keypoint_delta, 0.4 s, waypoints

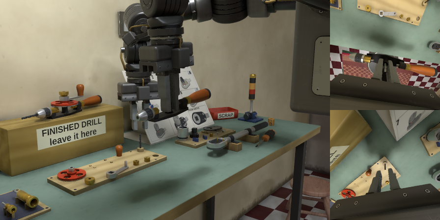R -70 240 946, 1 100 -1, 92 0 39, 20. L 10 132 693, 6 100 4, 67 -7 74, 13. Camera 1033, 0 20 98, 100 0 0

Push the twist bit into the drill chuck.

R501543501498500503498500503 L500499499495500496505499506
